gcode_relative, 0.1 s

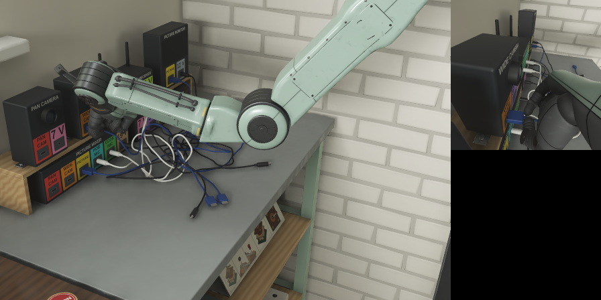R 749 49 123, 49 -6 -87, -13 -99 -1, 0, tips 17 47 129, 24 70 132, 8 54 76, -14 52 67. Base. Camera -47 1004 707, 39 -80 -46, -90 -44 2

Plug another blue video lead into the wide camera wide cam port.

G91 G1 X0.0 Y0.4 Z0.3
